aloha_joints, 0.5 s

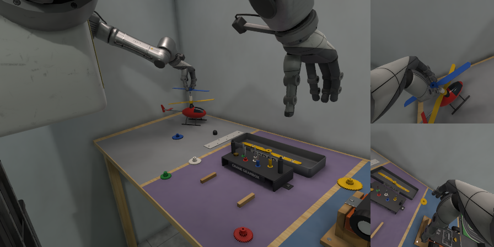R joints 57 72 -55 135 -129 82 -103, 483 -214 273, 0 0 -100, 100 0 0, 104, tips 9 -10 133, 25 112 135, 7 113 135, -11 113 131. L joints 58 80 -84 98 45 -40 75, 680 502 188, 0 0 -100, -97 -26 0, 14, tips 16 -37 133, 25 -67 135, 6 -67 135, -11 -47 60. Torso joints 814. Base. Camera 37 -474 424, 49 80 -34, 83 -55 -12
[1.009, 1.388, -1.474, 1.703, 0.784, -0.703, 1.301, 0.14, 0.016, -0.037, 0.133, 0.025, -0.067, 0.135, 0.006, -0.067, 0.135, -0.011, -0.047, 0.060, 1.003, 1.257, -0.957, 2.362, -2.250, 1.428, -1.806, 1.00, 0.009, -0.010, 0.133, 0.025, 0.112, 0.135, 0.007, 0.113, 0.135, -0.011, 0.113, 0.131, 0.814, 0.000, 0.000, 0.000]

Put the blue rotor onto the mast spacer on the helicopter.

[0.992, 1.379, -1.472, 1.694, 0.764, -0.696, 1.314, 0.01, 0.016, -0.046, 0.130, 0.025, -0.063, 0.134, 0.006, -0.062, 0.133, -0.011, -0.046, 0.061, 1.003, 1.257, -0.957, 2.362, -2.250, 1.428, -1.806, 1.00, 0.009, -0.010, 0.133, 0.025, 0.112, 0.135, 0.007, 0.113, 0.135, -0.011, 0.113, 0.131, 0.814, 0.000, 0.000, 0.000]
